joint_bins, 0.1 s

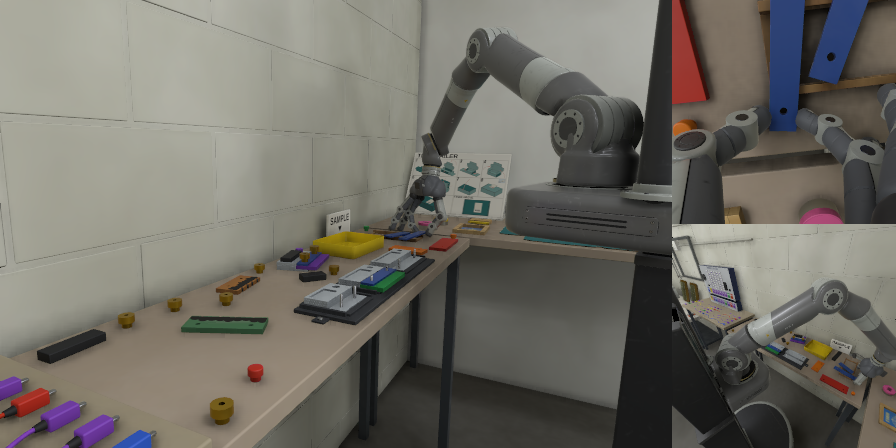R joints 32 53 -6 79 -1 65 -68, 594 -331 825, 1 18 -98, 100 7 2, 22, tips 0 -24 175, 30 95 176, 0 21 178, -30 94 176. Torso joints 737. Base. Camera -129 963 1085, 64 -75 -17, -76 -65 1

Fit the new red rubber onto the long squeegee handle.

128 128 128 128 128 128 128 41 128 127 128 128 128 128 128 130 128 128 128 128 128 128 128 128
